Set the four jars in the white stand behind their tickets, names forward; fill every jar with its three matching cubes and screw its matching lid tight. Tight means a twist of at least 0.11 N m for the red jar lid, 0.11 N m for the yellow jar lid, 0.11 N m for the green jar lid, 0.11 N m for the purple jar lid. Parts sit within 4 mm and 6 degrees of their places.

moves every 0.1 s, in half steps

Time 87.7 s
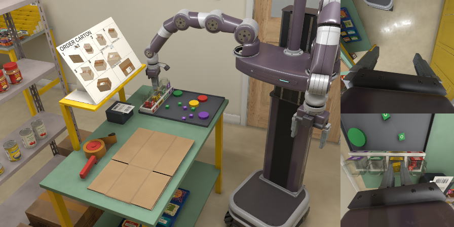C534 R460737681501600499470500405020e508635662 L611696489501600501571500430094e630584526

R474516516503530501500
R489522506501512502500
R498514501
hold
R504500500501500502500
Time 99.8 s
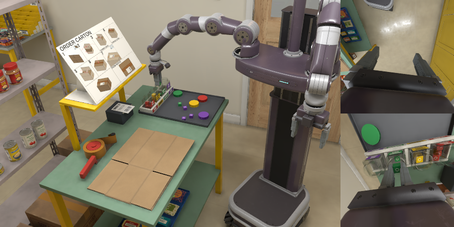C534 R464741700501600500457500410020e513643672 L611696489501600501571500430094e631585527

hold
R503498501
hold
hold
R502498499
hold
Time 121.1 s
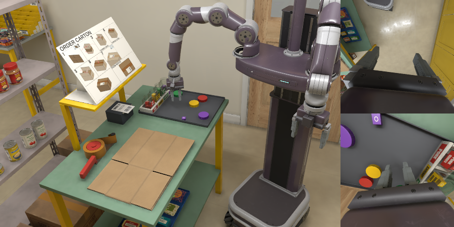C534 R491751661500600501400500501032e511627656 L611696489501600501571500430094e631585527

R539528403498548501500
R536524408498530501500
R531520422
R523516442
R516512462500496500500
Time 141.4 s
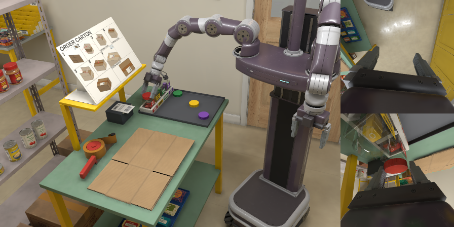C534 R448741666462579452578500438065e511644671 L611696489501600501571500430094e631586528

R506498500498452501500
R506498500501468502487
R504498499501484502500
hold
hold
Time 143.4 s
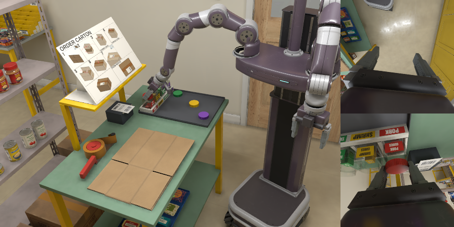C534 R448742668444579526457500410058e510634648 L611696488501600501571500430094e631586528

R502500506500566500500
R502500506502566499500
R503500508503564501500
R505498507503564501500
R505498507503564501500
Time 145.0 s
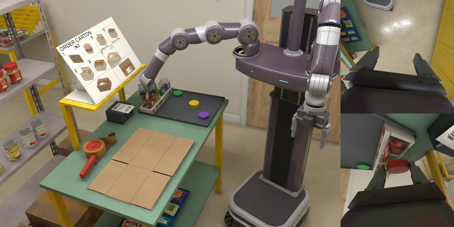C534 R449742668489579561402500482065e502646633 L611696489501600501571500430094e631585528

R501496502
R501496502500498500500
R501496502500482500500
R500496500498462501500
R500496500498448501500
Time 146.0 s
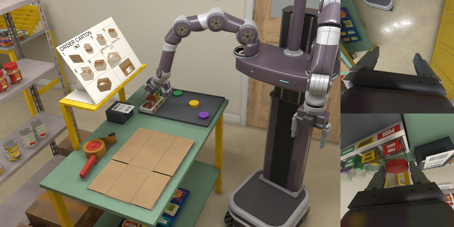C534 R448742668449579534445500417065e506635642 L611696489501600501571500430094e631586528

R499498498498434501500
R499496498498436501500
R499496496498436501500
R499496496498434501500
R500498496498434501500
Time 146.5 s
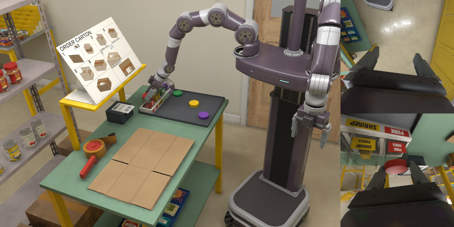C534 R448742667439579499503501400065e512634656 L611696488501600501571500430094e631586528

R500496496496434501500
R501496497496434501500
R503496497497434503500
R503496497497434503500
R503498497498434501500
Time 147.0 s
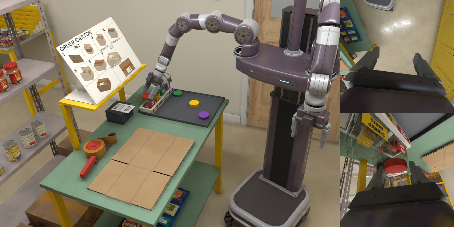C534 R448742666451579462561500421065e511639669 L611696489501600501571500430094e631586527

R506498498500436500500
R506498500500440500500
R506498500500452500500
R506498500498468501487
R504498499498484501500
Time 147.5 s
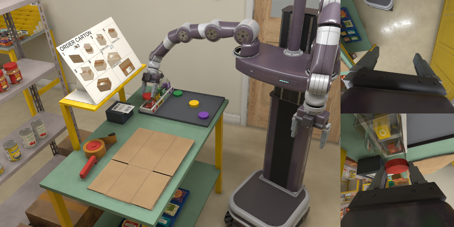C534 R448742666472579445589500455058e512654672 L611696489501600501571500430094e631586527

hold
hold
R504498499500502500500
R501498497500518500500
R501498497500536500500
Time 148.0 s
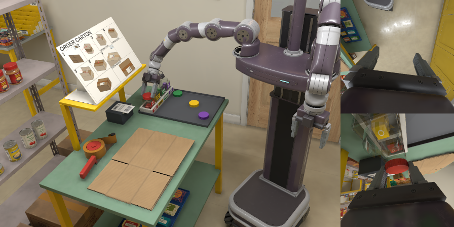C534 R448742666467579448585500447058e512652672 L611696489501600501571500430094e631586527

R502498499500552500500
R500498500500560500500
R500498500499562498500
R501498502501564497500
R503498501501564497500
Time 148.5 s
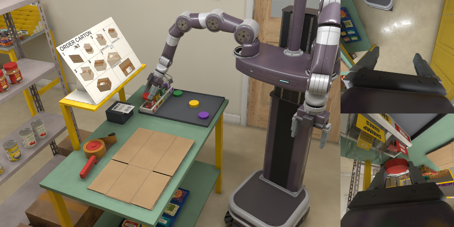C534 R447742667445578472546501411058e511638667 L611696489501600501571500430094e631586528

R503500503499564498500
R503500503499564498500
R503500503499564498500
R501500504499564498500
R501500504501564497500
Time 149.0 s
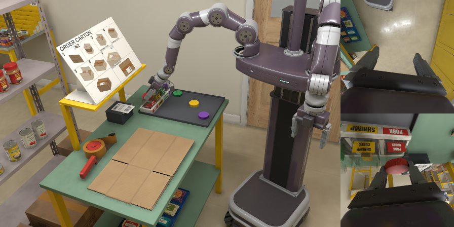C534 R448742668439579513480500402058e511634654 L611696488501600501571500430094e631586528

R501500504500564500500
R501500504500564500500
R500500506500566500500
R500500506501566502500
R503500508503566501500
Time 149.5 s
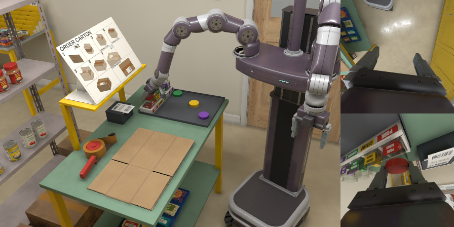C534 R448742668458579545427500432058e506635640 L611696488501600501571500430094e631586528

R503500508503564501500
R503500508503564501500
R505500507503560501500
R506498504503548501500
R506498504503534503500
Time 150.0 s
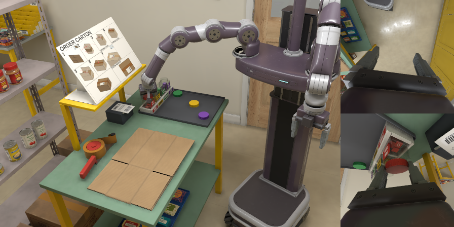C534 R448742668487580559403500478057e502644633 L611696489501600501571500430094e631585528

R506498504503518501500
hold
hold
R505498502502500499510
R503498503502500499507
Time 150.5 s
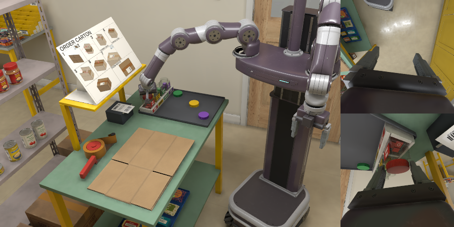C534 R449743668489579560402500482068e502646633 L611696489501600501571500430094e631585528

hold
hold
R503496501500498500500
R501496502500482500500
R500496500501464502500
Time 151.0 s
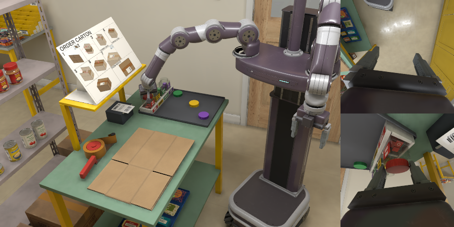C534 R449742669486579560403500476064e502645633 L611696488501600501571500430094e631586528

R500496500501448502500
R500496500500438500500
R501496497497436499500
R500498496497436499500
R499498496498436501500
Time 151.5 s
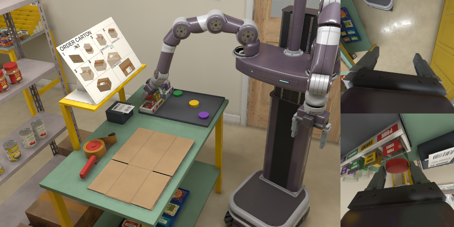C534 R448742668454579540435500424064e505636640 L611696489501600501571500430094e631586528

R499498498498434501500
R501498497498434501500
R500498496498436501500
R499496496498436501500
R499496496499434503500
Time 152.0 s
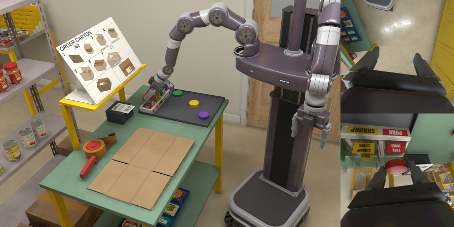C534 R448742667439579506491501400064e512635653 L611696489501600501571500430094e631586528

R499498496497434503500
R500498496496434501500
R503496497498434501500
R501496497498434501500
R501496497496434501500
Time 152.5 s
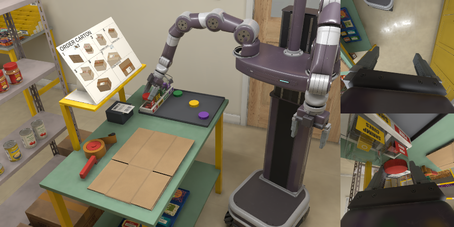C534 R448742666447579469551500414064e511638667 L611696489501600501571500430094e631586528

R503496497496434501500
R506496498498436501500
R506498500501440502500
R506498500501452502500
R506498498500468500487
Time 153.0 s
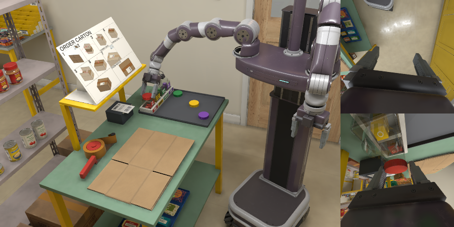C534 R448742666469579447586500449065e512651672 L611696489501600501571500430094e631586527

R504498499498484501500
R504500499498494501500
hold
R503500497500504500500
R503500497500520500500
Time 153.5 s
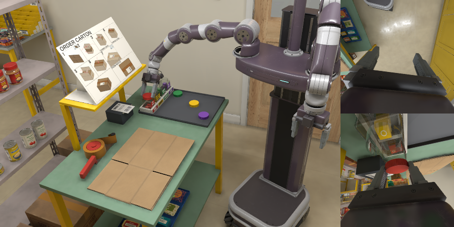C534 R448742666471579446588500453058e512655672 L611696489501600501571500430094e631586527

R501498497500536500500
R499498498500550500500
R499498498499560498500
R500500500499564498500
R503500501499564498500
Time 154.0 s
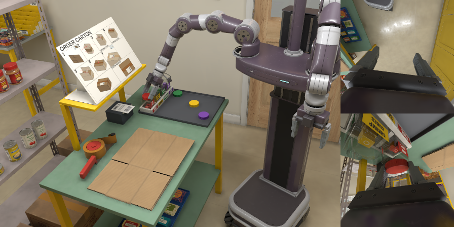C534 R447742667446578468551501414058e512640669 L611696489501600501571500430094e631586528

R503500501499564498500
R503500501501562497500
R503500503501562497500
R505500502499564498500
R503500503499564498500
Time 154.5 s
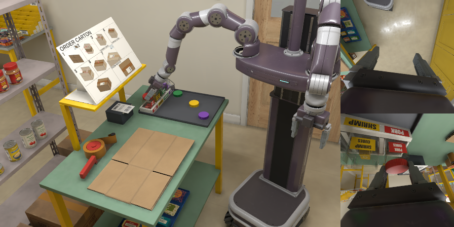C534 R448742667438578505492500400058e512635657 L611696488501600501571500430094e631586528

R503500503499564498500
R504500505499564498500
R504500505499564498500
R502500506502566499500
R502500506502566499500
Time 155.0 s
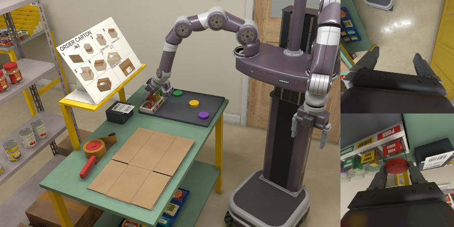C534 R448742668453579539436500423058e508635642 L611696488501600501571500430094e631585528

R505500507503564501500
R505500507503564501500
R507500506503564501500
R506498504503560501500
R508498504503548501500
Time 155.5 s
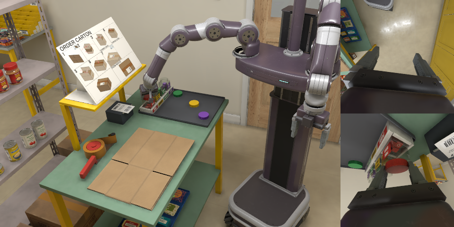C534 R448743668483579559404500472058e503643634 L611696488501600501571500430094e631585528

R508498504503532501500
R505498502503516501500
R505498502502506499500
hold
hold
R505498502502500499510
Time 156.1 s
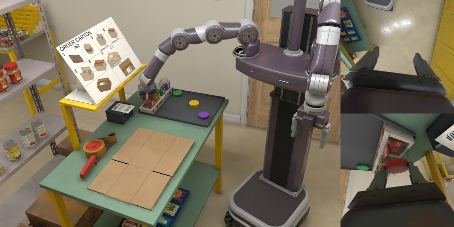C534 R449743668489579560402500482058e502647633 L611696489501600501571500430094e631585528

R505498502502500499507
hold
hold
R501496502500498500500
R501496502500482500500
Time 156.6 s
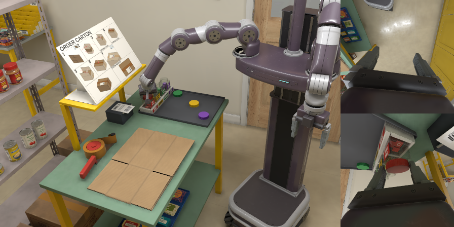C534 R449743669488579560402500480065e502647633 L611696488501600501571500430094e631586528

R500496500500464500500
R499496498498448501500
R499496498498438501500
R501498497498436501500
R501498497498436501500
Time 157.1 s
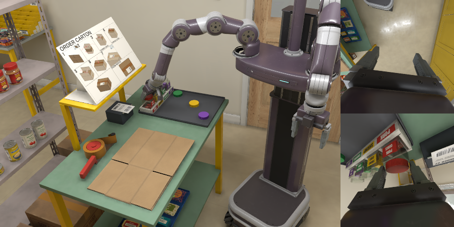C534 R448743668459579546426500433065e504637638 L611696489501600501571500430094e631586528

R499498498498436501500
R499498496498434501500
R499498496498434501500
R501498497498436501500
R501496497498436501500
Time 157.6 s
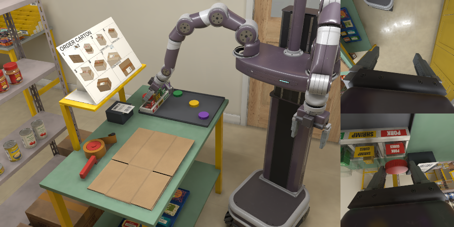C534 R448743668441579517473500404065e511635650 L611696489501600501571500430094e631586528

R499496496498434501500
R499496496499434503500
R500498496499434503500
R500496496496434501500
R503496497496434501500
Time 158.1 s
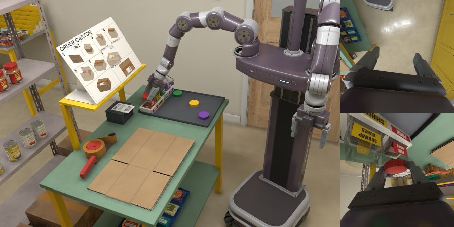C534 R448743667444579476539500408065e512637665 L611696489501600501571500430094e631586528

R503496497498434501500
R503496497498434501500
R504498499498436501500
R506498500498440501500
R506498500500452500500
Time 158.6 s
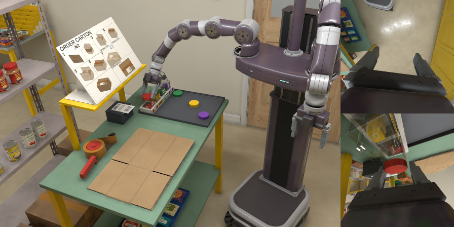C534 R448743666467579448584499446065e512649672 L611696489501600501571500430094e631586527

R506498500500466500487
R504498499499482503500
hold
R503500497500500500500
R503500497500504500500
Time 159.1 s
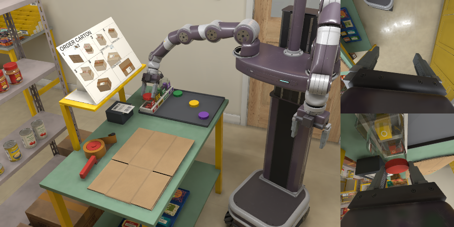C534 R448742666473579445590500456058e512656672 L611696489501600501571500430094e631586527

R501500497500520500500
R501500497500538500500
R501498497500550500500
R500498500499558498500
R500500500499564498500
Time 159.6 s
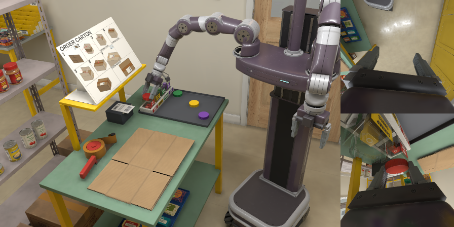C534 R447742667451578461562500422058e512643670 L611696489501600501571500430094e631586528

R503498501501564497500
R504498500501564497500
R503500501499564498500
R503500503499564498500
R503500503501564497500
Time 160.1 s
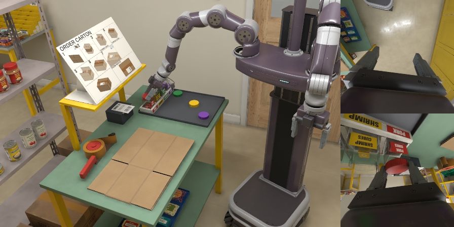C534 R447743667438578497505500400058e512636660 L611696488501600501571500430094e631586528

R503498503501564497500
R503498503499564498500
R503500503500564500500
R504498505500564500500
R504498505500564500500
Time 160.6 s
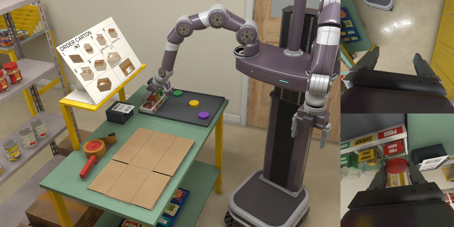C534 R448743668448579533446499416058e510636645 L611696488501600501571500430094e631586528

R502498506502566499500
R505498507503566501500
R505498507503566501500
R507498506503564501500
R508498504503560501500
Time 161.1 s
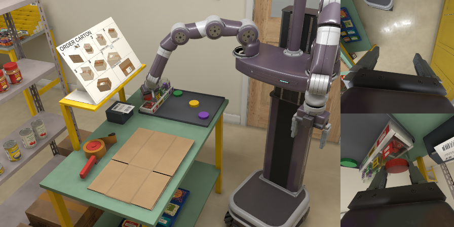C534 R448743669477579557407500462058e503641635 L611696488501600501571500430094e631585528

R509498501503548501500
R507498502501534502500
R508498504500522500500
hold
hold
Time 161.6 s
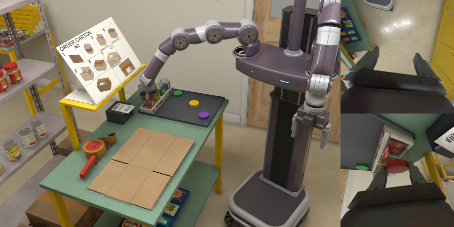C534 R448743668488579560402500480058e502647633 L611696488501600501571500430094e631585528

R507498506500506500510
R507498506500506500507
hold
R503496501503502501500
R503494497
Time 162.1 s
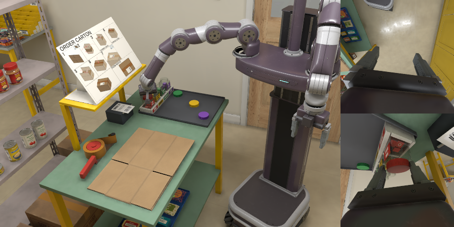C534 R449743669489579561402500482065e502647633 L611696489501600501571500430094e631585528

R504480488501500502500
R508466480499496503506
R520464484496482501500
R532470495497466497500
R544478503498452494500
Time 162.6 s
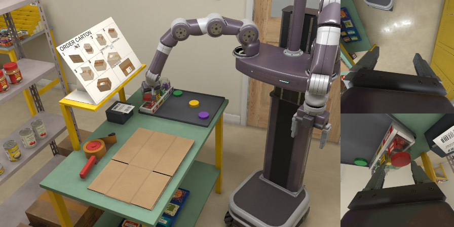C534 R453736665478579557407500464071e504634632 L611696488501600501571500430094e631585528

R552486508500444496500
R557500509500440496500
R556514507502438495500
R555520505502438495500
R557524504501438491500
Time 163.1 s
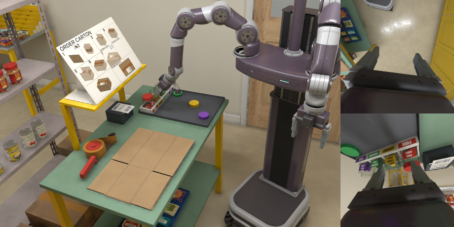C534 R467738667455580541437505422071e511625641 L611696488501600501571500430094e631586528

R563526504503438486500
R566526505508438482500
R569526509511438477500
R570526510513438472500
R573528512514438467500
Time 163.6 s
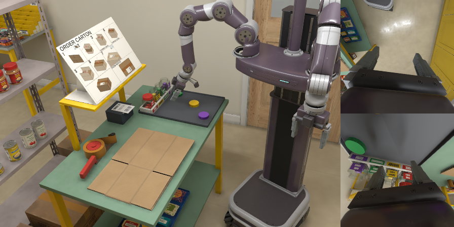C534 R487746670457588518501521402071e517627656 L611696488501600501571500430094e631586527

R574528511514440463500
R577528512510440458500
R577528512505444456500
R579526511495462457500
R579526511487484460500
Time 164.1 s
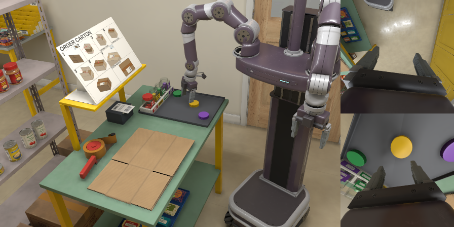C534 R508755673487599506552512415071e519629666 L611696489501600501571500430094e631586528

R563520509487498471500
R543512506491506480500
R522506502
hold
hold
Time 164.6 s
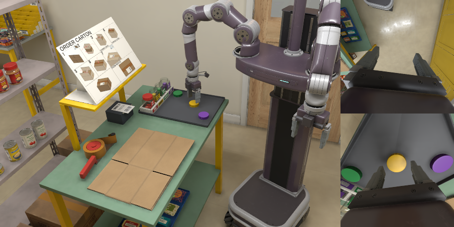C534 R516758674500600500551500414071e521631670 L611696489501600501571500430094e631586528

hold
hold
hold
hold
R503516501
R501536504
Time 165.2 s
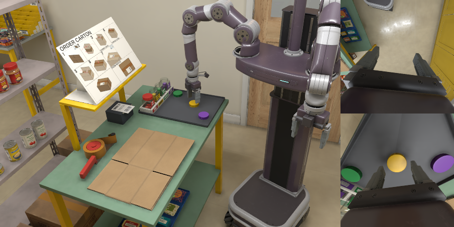C534 R516758674500600500551500414071e521633670 L611696489501600501571500430094e631586528

R501538504
R503530501500500500460
R502516499500500500460
R502502499500500500460
R502498499500500500490
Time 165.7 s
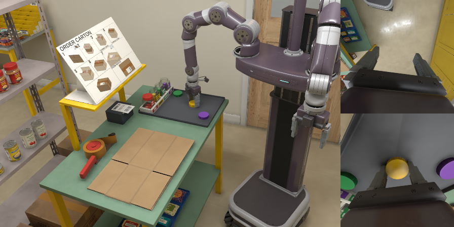C534 R516766674500600500551500414057e520640671 L611696489501600501571500430094e631586528

R502496499500500500490
R500478500501500502490
R496460501
R480452503500498500500
R460450506499494498500e481456494 Le501500502
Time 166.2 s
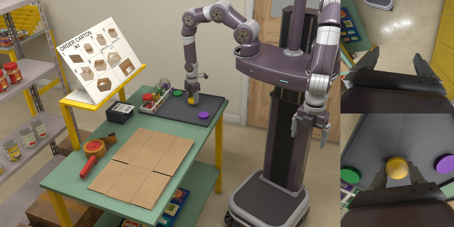C534 R514759675499600500552501414057e520633670 L611696489501600501571500430094e631586528

R438454510499482498500e472462493 Le501500504
R419460513500468500500
R412460515500450500500
R411458514498434501500
R418460513498420501500
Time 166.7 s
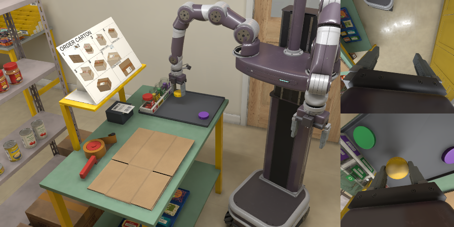C534 R492747678501600500580499440057e514625666 L611696489501600501571500430094e631586528

R424462513499412503500
R426464513499408503500
R429466511501406502500
R429472511501406502500
R431480510498408501500
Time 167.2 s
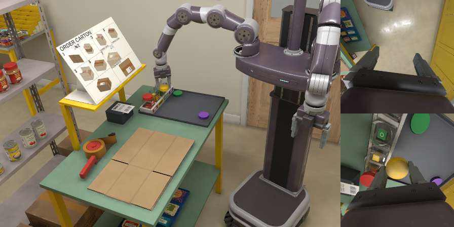C534 R473739681501600500599499515057e511627663 L611696489501600501571500430094e631586528

R436492511498414501500
R442502511499424503500
R456506508500442504500
R474506505501462502500
R488502502501482502500
